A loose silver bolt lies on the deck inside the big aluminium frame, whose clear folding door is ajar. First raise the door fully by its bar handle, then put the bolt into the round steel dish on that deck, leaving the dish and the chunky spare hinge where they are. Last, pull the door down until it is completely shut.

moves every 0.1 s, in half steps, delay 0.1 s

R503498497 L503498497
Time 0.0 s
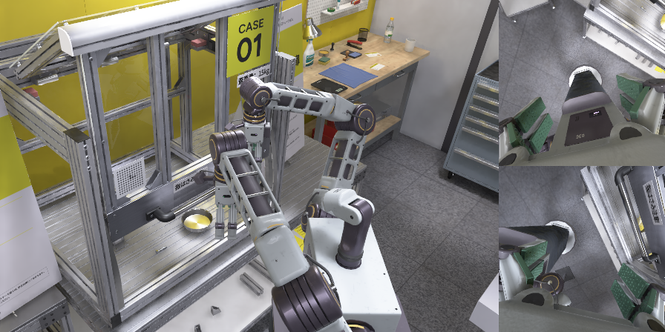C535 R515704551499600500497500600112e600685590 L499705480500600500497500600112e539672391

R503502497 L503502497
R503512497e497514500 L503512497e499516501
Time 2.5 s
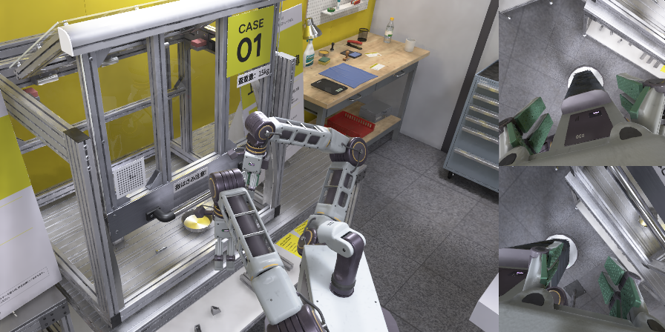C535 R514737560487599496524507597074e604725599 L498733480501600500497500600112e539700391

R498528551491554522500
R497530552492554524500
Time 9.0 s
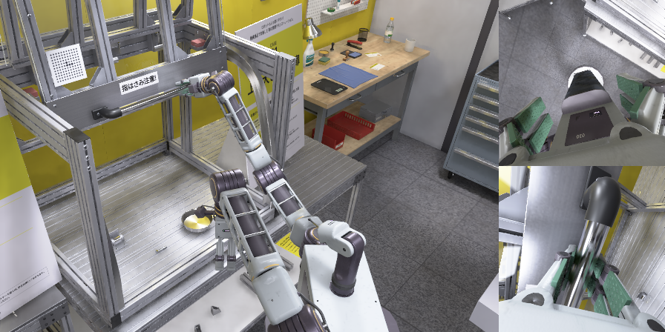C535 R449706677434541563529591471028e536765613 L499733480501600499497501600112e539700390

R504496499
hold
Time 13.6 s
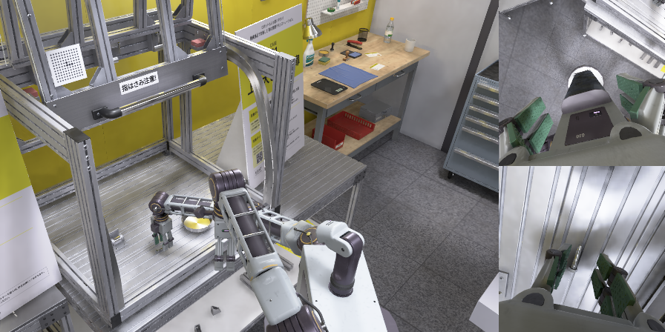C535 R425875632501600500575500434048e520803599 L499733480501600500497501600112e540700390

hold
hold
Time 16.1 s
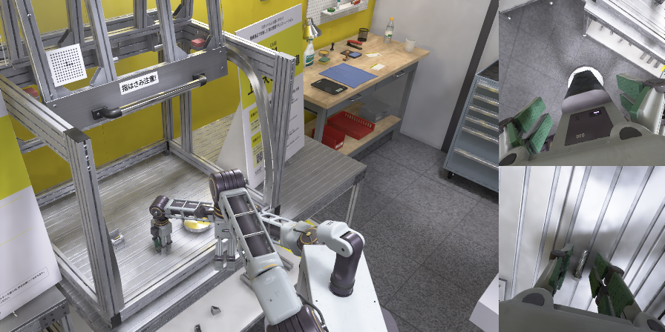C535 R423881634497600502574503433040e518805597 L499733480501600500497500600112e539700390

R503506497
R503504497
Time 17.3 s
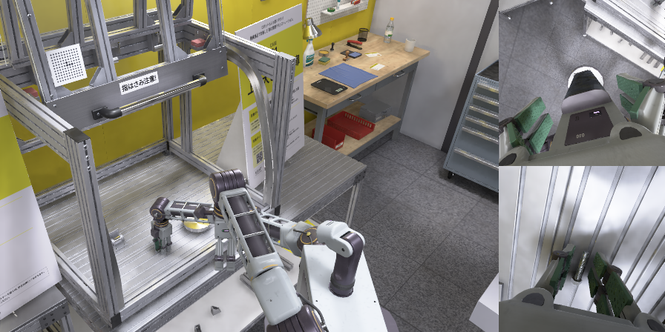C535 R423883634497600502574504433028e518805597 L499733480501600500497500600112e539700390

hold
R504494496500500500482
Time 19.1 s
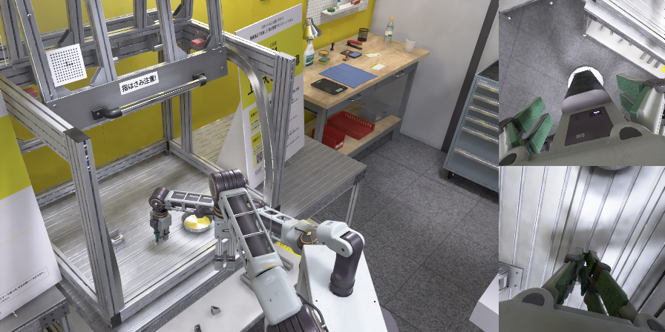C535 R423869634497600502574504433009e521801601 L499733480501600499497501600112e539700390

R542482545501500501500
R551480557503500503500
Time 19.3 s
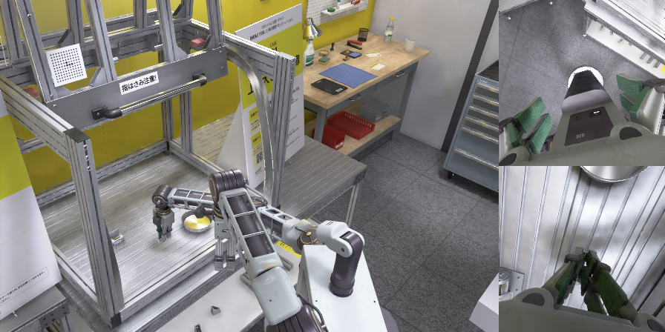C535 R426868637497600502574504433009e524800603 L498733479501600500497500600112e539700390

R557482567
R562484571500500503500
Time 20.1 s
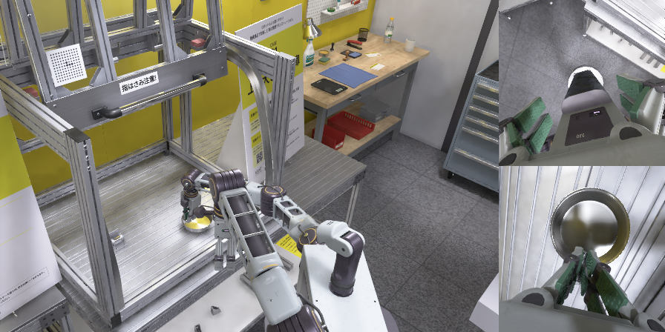C535 R452866670493600506574509433009e543795615 L499733480501600500497500600112e539700390

R540508542
R527504529
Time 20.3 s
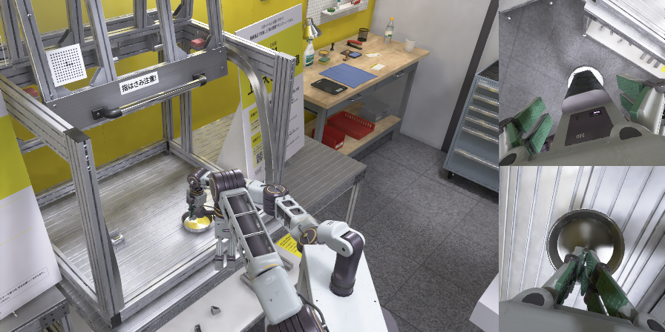C535 R457868676492599507574510433009e545795616 L499733480501600500497500600112e539700390

R515500513
hold
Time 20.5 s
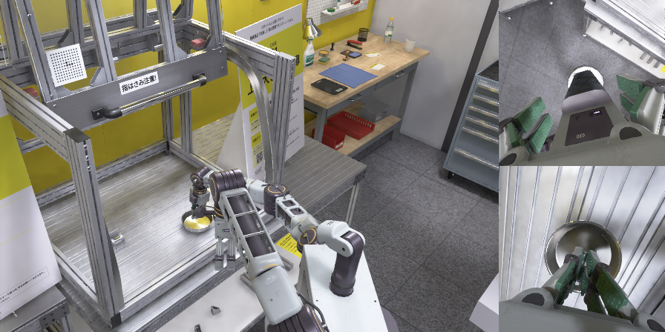C535 R460869679492599506574510433009e546795617 L499733480501600500497500600112e539700390

hold
hold
R500512497
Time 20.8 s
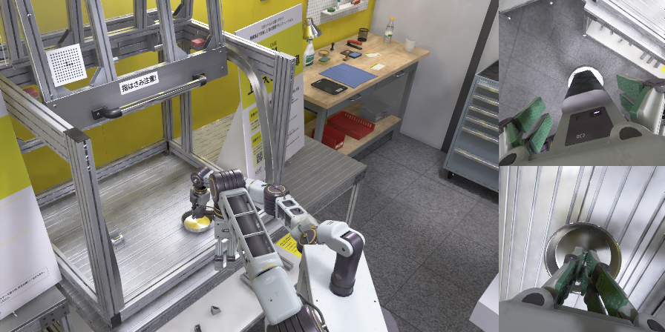C535 R460869679492599507574510433009e546795617 L499733480501600500497500600112e539700390

R497528497
R496530496
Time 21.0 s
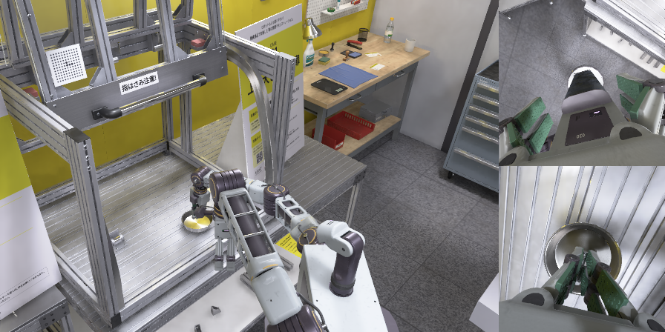C535 R460870679492599507574510433009e545795616 L499733480501600500497500600112e539700390

R499524496
R503518497
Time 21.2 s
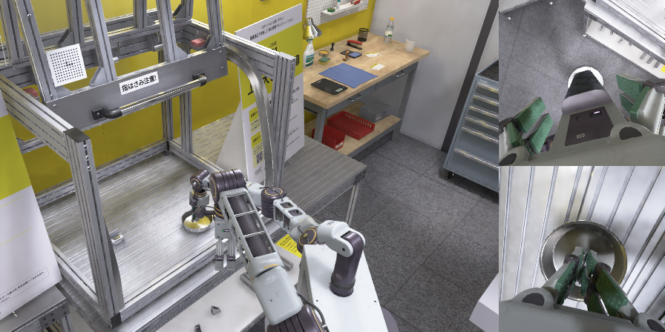C535 R459875679492599506574510433009e543797615 L499733480501600500497501600112e539700390

R503514497501500501525
R503504497
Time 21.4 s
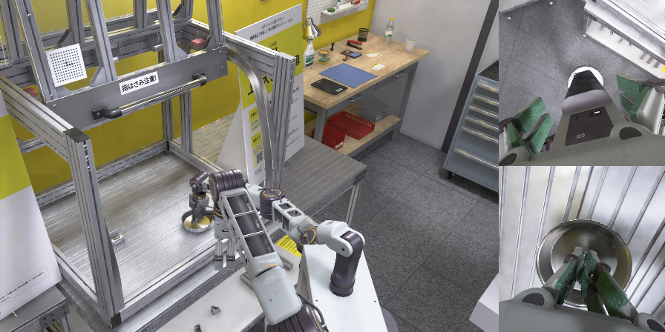C535 R459877679492599507574510433009e542798614 L498733480501600499497501600112e539700390

hold
hold
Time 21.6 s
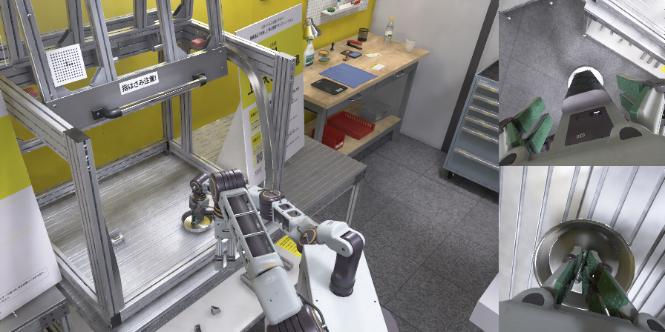C535 R458879679492599507574511433019e542799614 L499733480501600500497500600112e539700390

hold
hold
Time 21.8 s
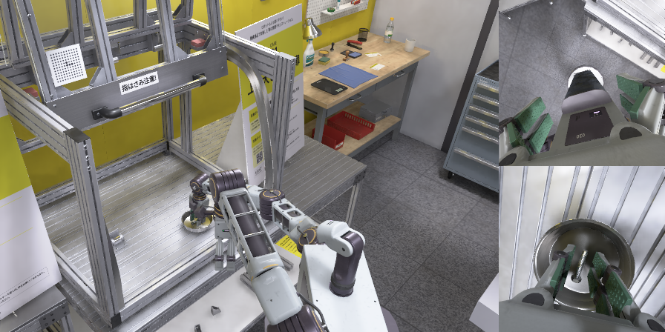C535 R458879679492599507574511433034e542799614 L499733480501600500497500600112e539700390

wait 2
R503474497
R504448496
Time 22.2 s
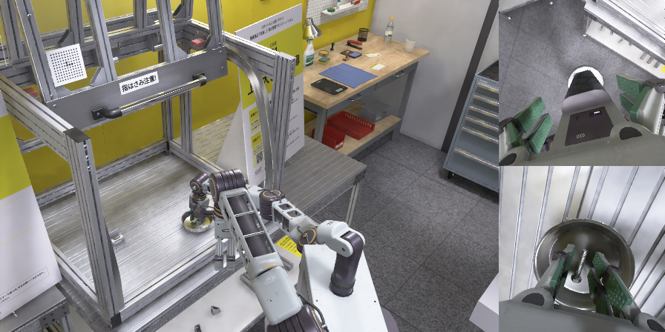C535 R458879679492599507574511433034e542799614 L499733480501600500497501600112e539700390

R506424495
R506414492501500501540
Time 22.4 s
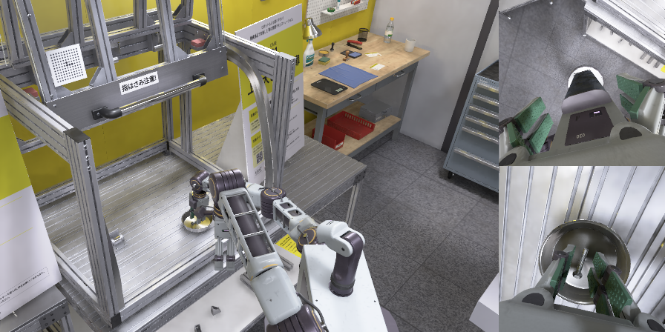C535 R459874679492599507574511433034e544797615 L498733480501600499497501600112e539700390

R510416485504502504500
R518426475505502506500
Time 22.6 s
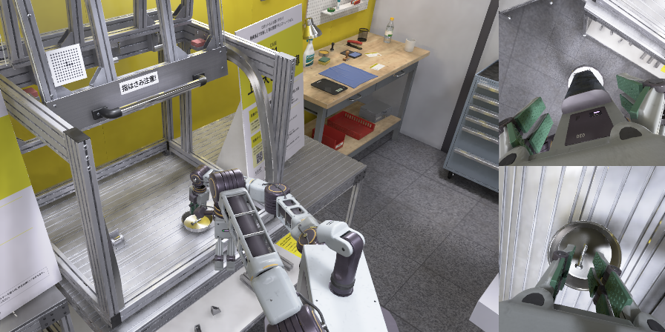C535 R459864678491599508574512434034e548793618 L499733480501600499497501600112e539700390

R519432471508502506500
R522434465510502507500
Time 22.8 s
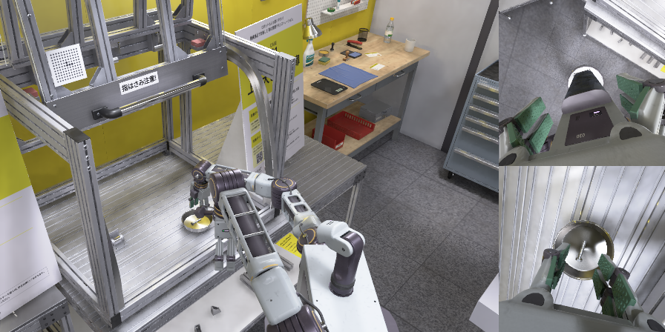C535 R460856676489599511573515433062e555787620 L499733480501600499497501600112e539700390

R527436461510502510500
R528432457510502510500
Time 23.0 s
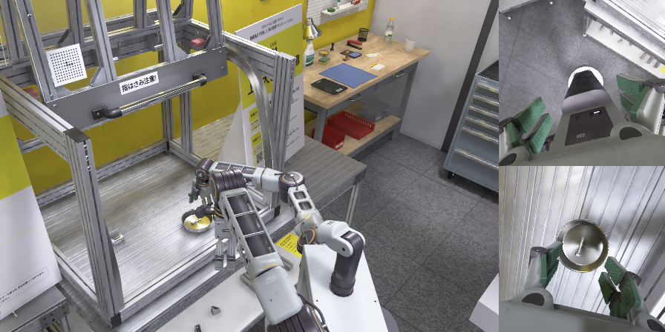C535 R462849672487598515572520433074e562781622 L499733480501600499497501600112e539700390

R530424453511502512500
R531418449512502513500
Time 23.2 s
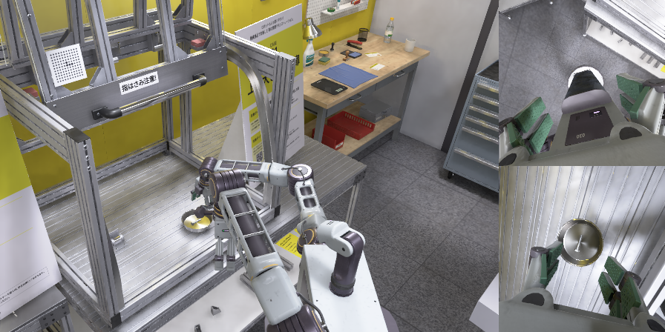C535 R465844669484597519571524434074e570772623 L499733480501600499497501600112e539700390

R534414446514502515500
R533410444514502515500
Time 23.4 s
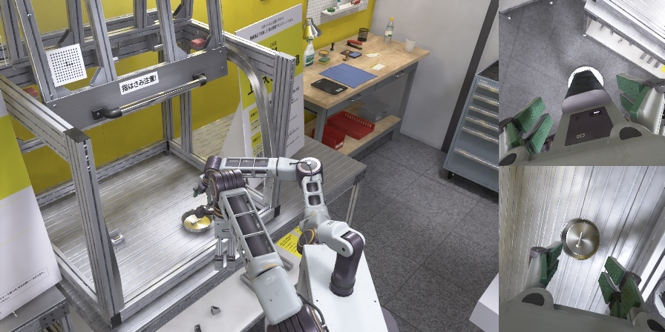C535 R468834662478594525568533435074e578764622 L499733480501600499497501600112e539700390

R526404446515502513500
R517402448517502515500e547466483
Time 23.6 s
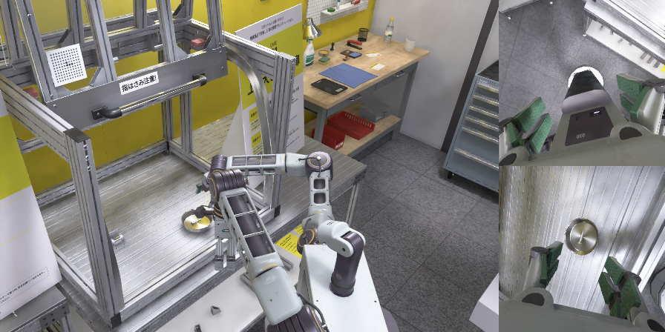C535 R472824656473591531566541437074e586756620 L499733480501600499497501600112e539700390

R509402451517502515500
R497400453517502515500
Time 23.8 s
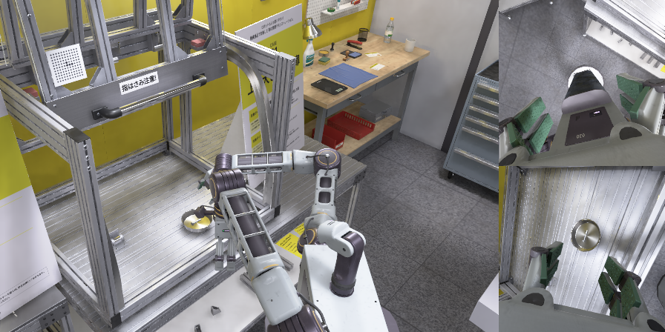C535 R474814651469587538563549439074e592751617 L499733479501600500497501600112e539700390

R489398456518504516500
R480398458518504516500
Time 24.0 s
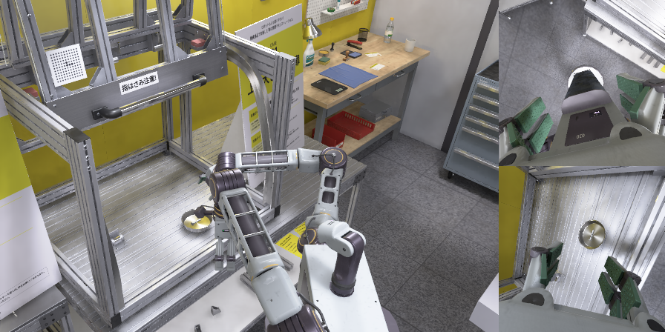C535 R474803646465583544559556442074e595748616 L499733480501600499497501600112e539700390

R471400461517502515500
R463400464517502515500
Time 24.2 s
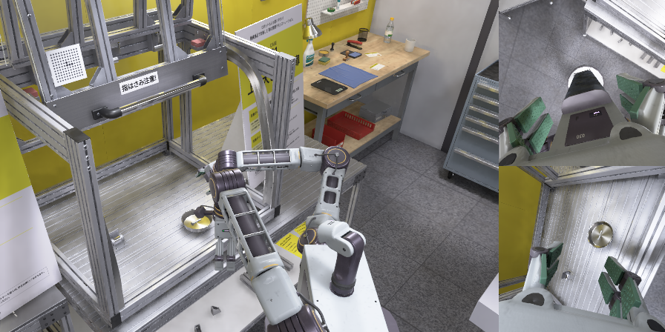C535 R472792641460577550555564445074e596747615 L499733480501600499497501600112e539700390

R456402468518502516500
R451408472517502515500e441528519
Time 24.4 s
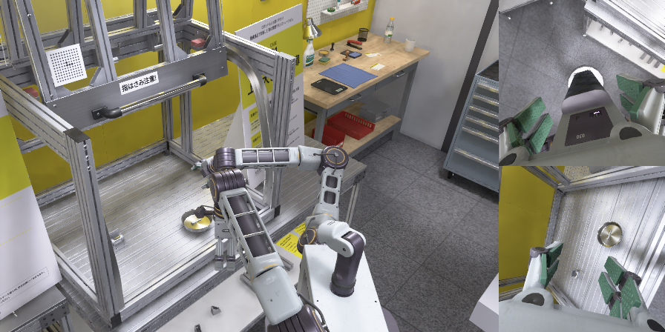C535 R468781637457572555551570449074e593748616 L499733480501600499497501600112e539700390

R457422477514502512500
R462434480512502510500
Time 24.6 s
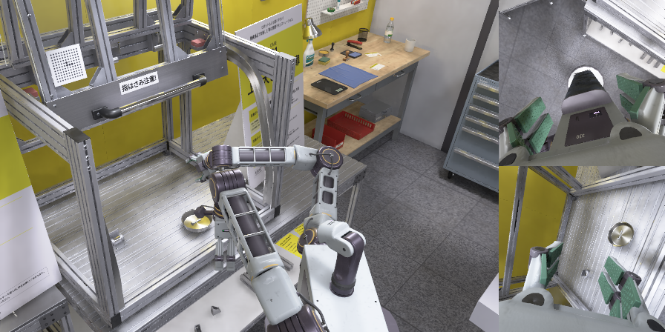C535 R462771634454565560546575453074e587750618 L499733480501600499497501600112e539700390

R467440482512502510500
R472450485510502510500
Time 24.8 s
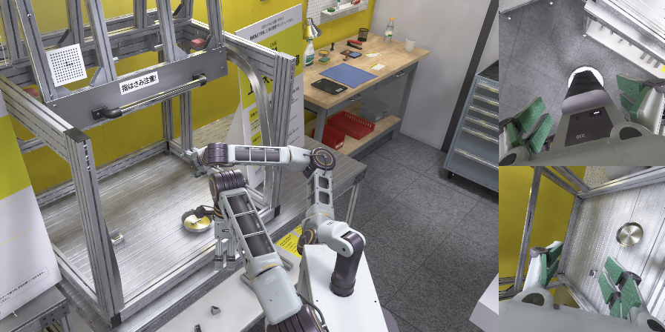C535 R458764632452561563543579456074e581753620 L498733480501600499497501600112e539700390

R478458488508500509500
R480460491508500506500e478480494
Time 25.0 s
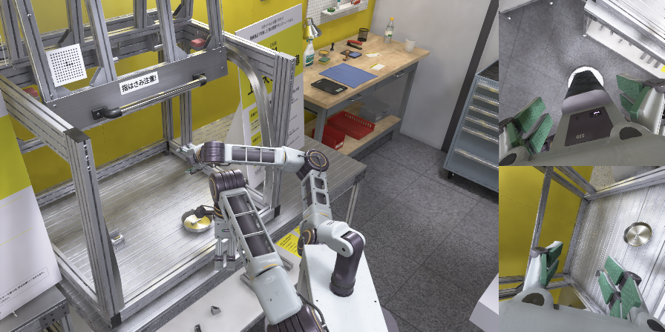C535 R455759631450557565540582458074e575756620 L499733480501600499497501600112e539700390

R480460491508502506500e488448484
R478456485507500507500e492434477
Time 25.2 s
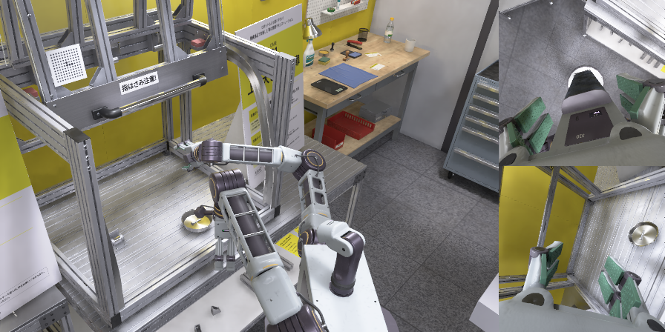C535 R452755630450554567538584461074e573754620 L499733480501600499497501600112e539700390

R471444481510500510500
R465432481512502510500
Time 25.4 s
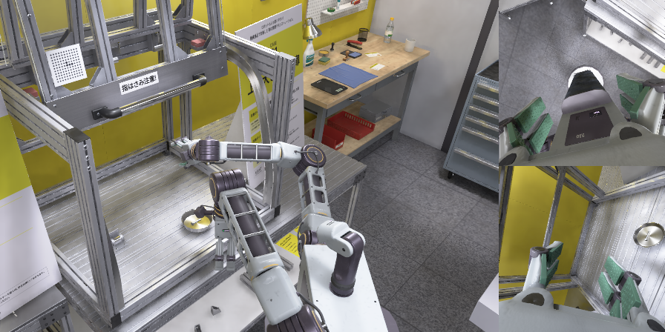C535 R449750629449551569536586463074e572746617 L499733480501600499497501600112e539700390

R457422477514502512500
R450412476515500513500
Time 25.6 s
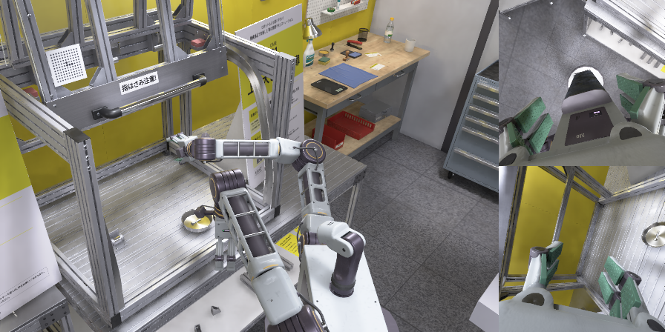C535 R445743627448546572532589466074e570738614 L499733480501600499497501600112e539700390

R447406473517500515500e455442458
R449404472518502516500e452450458
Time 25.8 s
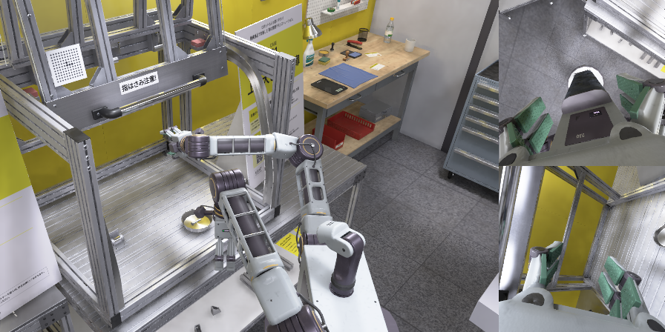C535 R439734625446540575528592471074e565730609 L499733480501600499497501600112e539700390

R448404474518502516500e452452452
R448402474518500516500
